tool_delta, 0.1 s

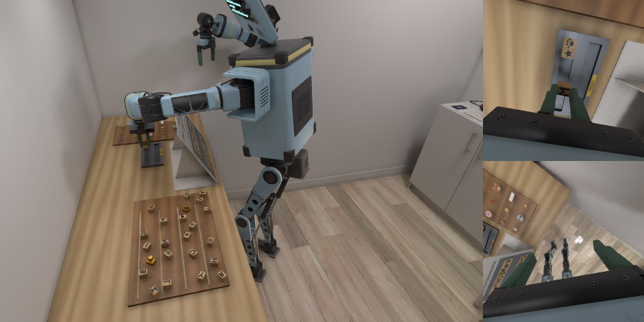R -182 493 1730, 0 100 0, 49 0 87, 110. L -455 779 1295, 0 100 -1, 98 0 20, 24. Base. Camera 849, 1 56 83, 100 -2 0

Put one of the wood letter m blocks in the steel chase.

R500500500 L535496510500500495494 B500500500
